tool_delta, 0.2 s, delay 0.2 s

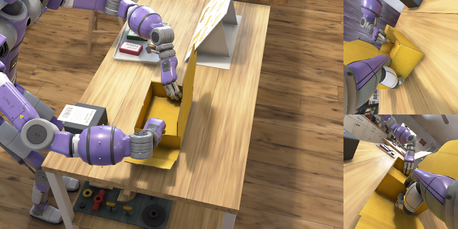R -48 1059 895, 11 95 29, 24 -31 92, 0, tips 19 38 105, 19 51 109, 7 45 63, -10 43 54. L 32 1064 1130, 47 88 -9, 19 0 98, 5, tips 16 -52 120, 21 -71 125, 4 -72 125, -13 -72 122. Base. Camera 1088, 1 72 69, 100 -1 0

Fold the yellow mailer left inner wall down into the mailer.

R501495512500503501500t502518490i505481484m500499500r500500501 L505500510501472500495t501492498i499505499m501503499r500504499 B500500500
